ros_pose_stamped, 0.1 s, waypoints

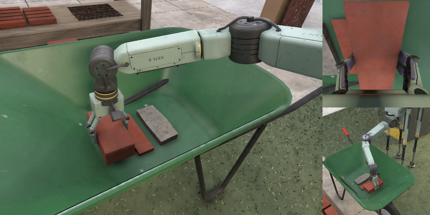R 746 308 400, -1 0 -100, 6 100 0, 92. Camera 267 472 936, 61 -46 -65, -53 -84 9
pose: {position: {x: 0.7457, y: 0.3083, z: 0.4001}, orientation: {x: -0.028, y: -1.000, z: 0.000, w: 0.006}}
gripper: {position: 0.0918}

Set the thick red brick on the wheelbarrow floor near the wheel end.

pose: {position: {x: 0.7470, y: 0.3112, z: 0.3969}, orientation: {x: 0.001, y: -1.000, z: 0.000, w: 0.000}}
gripper: {position: 0.0820}
